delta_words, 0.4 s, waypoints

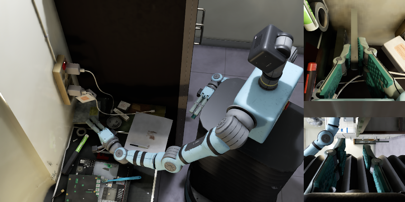R 180 1559 955, -56 0 -83, 1 100 -1, 32. L -297 1503 875, -64 10 76, -6 -99 8, 11. Camera 2258, -1 83 55, 100 2 0

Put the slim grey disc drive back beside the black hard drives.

R right 0 L right 6 down 8 away 39 tipaway 0 close 11
